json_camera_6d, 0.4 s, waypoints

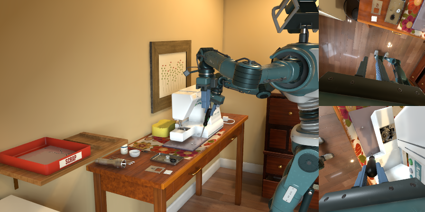R 289 37 1889, -24 90 37, -78 -40 47, 25. L 197 -6 1379, 1 98 22, 49 -20 85, 24. Base. Camera 1382, -2 -98 -21
{"right": {"position": [0.289, 0.037, 1.889], "rotation": [-0.573, 0.181, -0.799, -0.785, -0.403, 0.471], "gripper": 0.025}, "left": {"position": [0.197, -0.006, 1.379], "rotation": [-0.874, -0.095, 0.477, 0.486, -0.196, 0.852], "gripper": 0.024}, "base": [0.000, 0.000, 0.000]}

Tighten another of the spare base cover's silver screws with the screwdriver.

{"right": {"position": [0.290, 0.035, 1.888], "rotation": [-0.318, 0.291, -0.902, -0.920, -0.325, 0.219], "gripper": 0.000}, "left": {"position": [0.196, -0.007, 1.380], "rotation": [-0.874, -0.095, 0.477, 0.486, -0.196, 0.852], "gripper": 0.025}, "base": [0.000, 0.000, 0.000]}
